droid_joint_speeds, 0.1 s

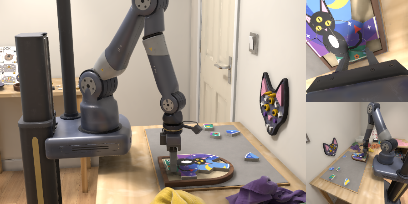R joints 36 42 119 0 19 -28, 308 -180 51, 0 0 -100, -13 -99 0, 49. Torso joints 537. Base. Camera 89 -1400 611, 12 96 -26, 99 -13 -1

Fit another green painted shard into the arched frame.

[0.00, 0.00, 0.00, 0.00, 0.00, 0.00, 0.46, 0.000, 0.000, 0.000, 0.00]
